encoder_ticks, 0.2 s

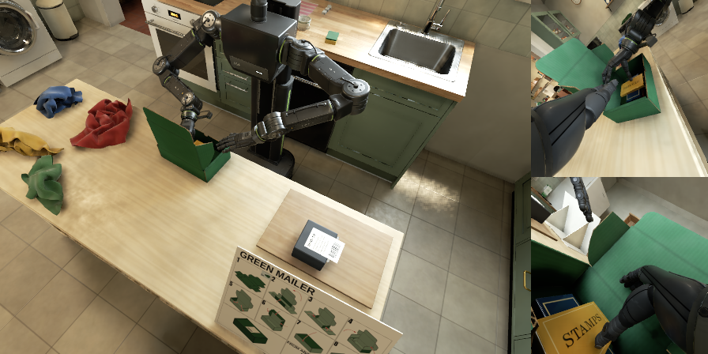R joints 43 38 -68 115 -8 -46 65, 546 -23 902, 55 27 -79, 70 36 61, 81, tips 13 -12 103, 18 89 104, 4 90 105, -10 90 102, -24 88 86. L joints 97 68 -107 114 110 -38 -30, 473 182 946, 6 -13 -99, -42 90 -14, 25, tips 47 -87 62, 23 -121 81, 3 -129 86, -15 -122 82, -33 -102 74. Torso joints 692. Base. Camera 1072 589 1769, -53 -26 -81, -50 87 5
2537,2481,1279,3360,1954,1526,2790,81,13,-12,103,18,89,104,4,90,105,-10,90,102,-24,88,86,3152,2816,834,3347,3294,1615,1703,25,47,-87,62,23,-121,81,3,-129,86,-15,-122,82,-33,-102,74,692,0,0,2048

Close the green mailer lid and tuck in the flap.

2530,2481,1282,3362,1945,1520,2795,81,17,-21,99,18,89,104,4,90,105,-11,91,102,-23,88,86,3174,2822,837,3365,3274,1611,1752,25,47,-88,62,23,-121,82,3,-129,86,-15,-121,82,-33,-103,72,692,0,0,2048
